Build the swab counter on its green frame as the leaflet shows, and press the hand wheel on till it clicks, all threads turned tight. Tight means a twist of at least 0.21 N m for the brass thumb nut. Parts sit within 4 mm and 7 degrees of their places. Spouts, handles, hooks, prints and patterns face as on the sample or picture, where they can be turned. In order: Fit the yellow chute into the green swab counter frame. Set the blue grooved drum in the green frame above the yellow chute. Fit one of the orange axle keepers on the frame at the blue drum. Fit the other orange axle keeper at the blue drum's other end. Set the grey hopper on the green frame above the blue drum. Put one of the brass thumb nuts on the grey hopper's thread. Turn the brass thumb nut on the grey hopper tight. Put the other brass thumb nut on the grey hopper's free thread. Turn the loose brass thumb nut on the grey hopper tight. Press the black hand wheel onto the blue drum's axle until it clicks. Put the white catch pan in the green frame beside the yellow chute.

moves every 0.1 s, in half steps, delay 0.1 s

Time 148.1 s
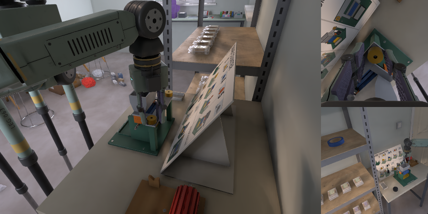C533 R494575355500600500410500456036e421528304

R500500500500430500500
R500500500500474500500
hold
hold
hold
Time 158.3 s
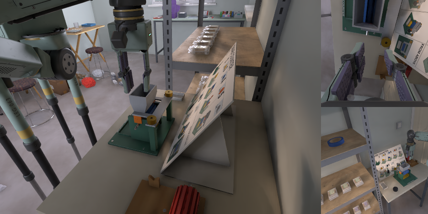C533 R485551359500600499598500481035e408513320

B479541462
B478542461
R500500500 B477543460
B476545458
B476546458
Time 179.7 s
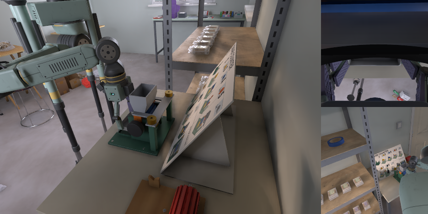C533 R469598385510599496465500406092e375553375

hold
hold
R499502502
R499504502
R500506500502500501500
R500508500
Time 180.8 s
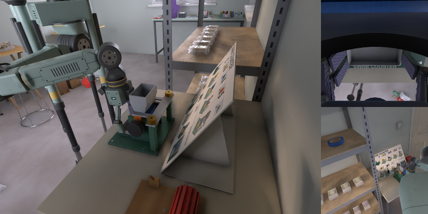C533 R470602385510599497466500406092e375555375

hold
R500502500500500500510
hold
hold
hold
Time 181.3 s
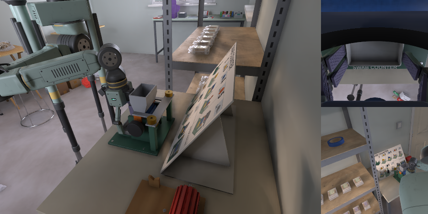C533 R470602385510599496465500406100e375556375

hold
hold
R500484500
R497468501
R488456504
R473450509e483484506
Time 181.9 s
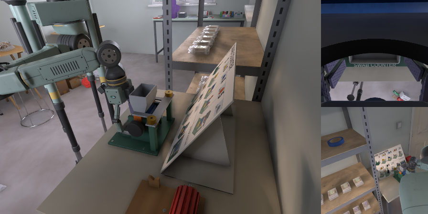C533 R469599385510599496466500406102e375554375

R457440514
R449438518500502500500e453460519
R458458515e455452520
R475482510e471464515
R488496504e486482508
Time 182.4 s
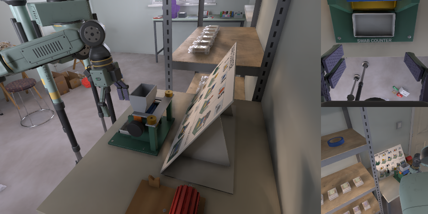C533 R459585388510599496465500406102e366546378

Re495496502
hold
hold
hold
hold
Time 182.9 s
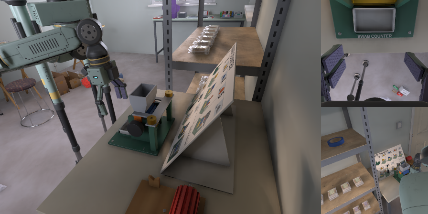C533 R458585389510599496465500406102e364543379

hold
hold
hold
hold
hold
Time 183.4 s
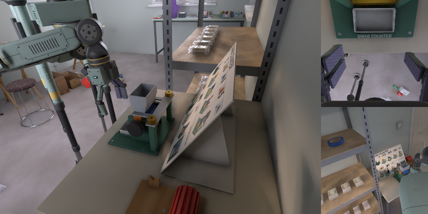C533 R458585389510599496465500406102e364543379

done
